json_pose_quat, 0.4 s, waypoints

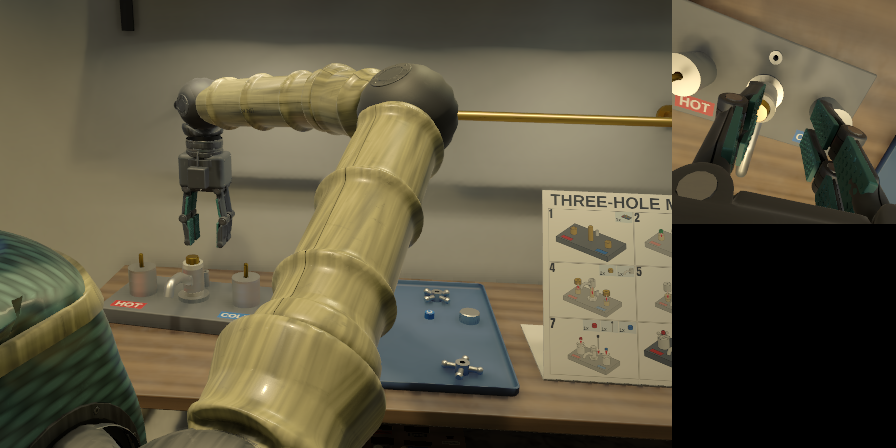R 797 193 151, 0 0 -100, 19 -98 0, 46. Base. Camera -203 -393 536, 90 31 -30, 33 -94 2
{"arm": {"position": [0.797, 0.193, 0.151], "rotation": [0.001, -0.995, -0.096, 0.000], "gripper": 0.046}, "base": [0.000, 0.000, 0.000]}

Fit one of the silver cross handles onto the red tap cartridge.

{"arm": {"position": [0.816, 0.082, 0.153], "rotation": [0.000, -0.995, -0.100, 0.000], "gripper": 0.047}}
